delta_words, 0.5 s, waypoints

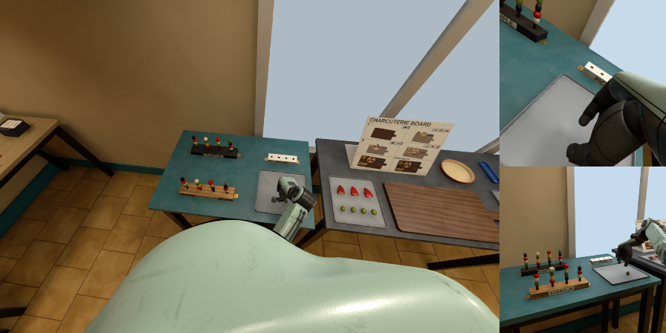R 149 828 393, -15 99 1, 5 0 100, 18, tips 20 30 149, 20 82 150, 8 52 89, -14 49 80. Base. Camera 927, 0 83 56, 100 0 0

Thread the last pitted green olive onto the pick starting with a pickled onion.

R right 52 down 49 near 4 ccw 6 tipright 1t500500500i500500500m500501500r500500500 B500500500
